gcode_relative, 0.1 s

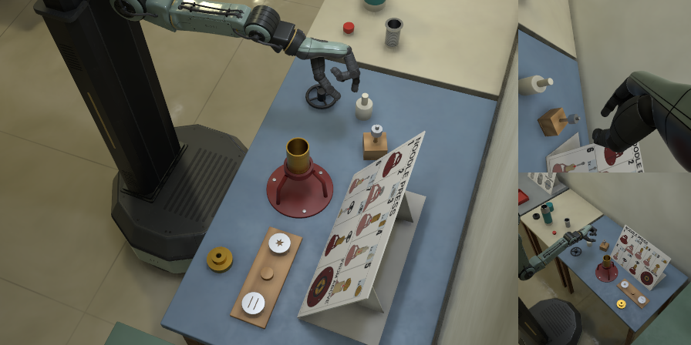R 596 27 212, 54 -36 -76, 73 64 22, 14, tips 20 33 148, 20 80 149, 8 52 88, -13 48 79. Base. Camera 903 -930 1388, -29 47 -84, 91 41 -8

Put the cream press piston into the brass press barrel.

G91 G1 X-2.1 Y20.1 Z-10.8 A-2.4 B0.7 C4.7 S17.2
M100 (thumb) 0.4 -1.0 0.2
M100 (index) 0.5 1.7 0.3
